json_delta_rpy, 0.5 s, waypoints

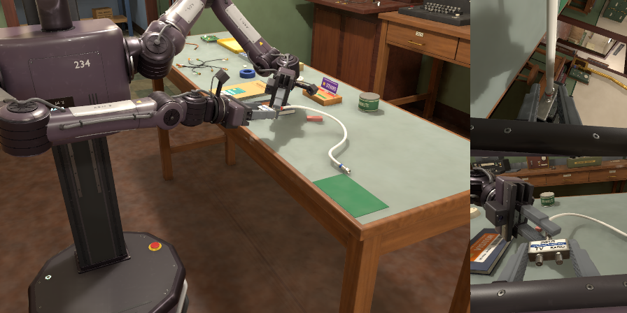R 273 450 880, -8 97 -23, 100 8 0, 54. L 271 490 874, 75 -61 -26, 34 3 94, 23. Camera 1216 -47 1312, -81 35 -47, 41 91 -2

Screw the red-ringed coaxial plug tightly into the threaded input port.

{"right": {"position": {"x": 0.7, "y": -0.2, "z": 0.1}, "rotation": {"roll": 0.1, "pitch": 0.0, "yaw": -0.1}, "grip": 0.40}, "left": {"position": {"x": 0.1, "y": 0.1, "z": 0.7}, "rotation": {"roll": -2.1, "pitch": 25.9, "yaw": -0.4}}}
